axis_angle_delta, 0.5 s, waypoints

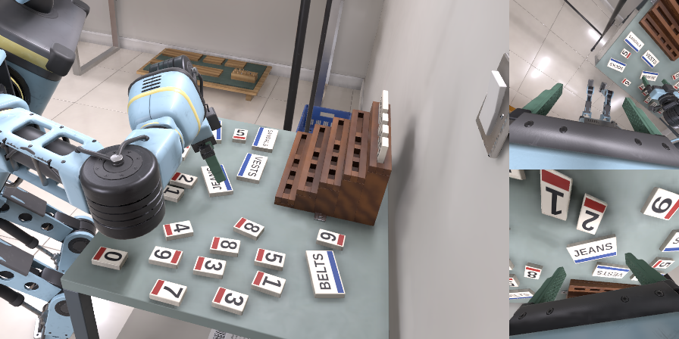R 475 -186 61, 38 2 -92, -8 100 -1, 109. L 475 154 383, 0 0 -100, 0 -100 0, 110. Base. Camera 356 -959 594, 22 79 -58, 97 -21 8

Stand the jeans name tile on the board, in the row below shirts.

right position: 0.0 -0.1 -4.7; rotation: 0.70 -0.61 0.36 0.2
left position: 0.0 0.0 0.1; rotation: -0.30 -0.85 -0.43 0.1
base: 0.0 0.0 0.0
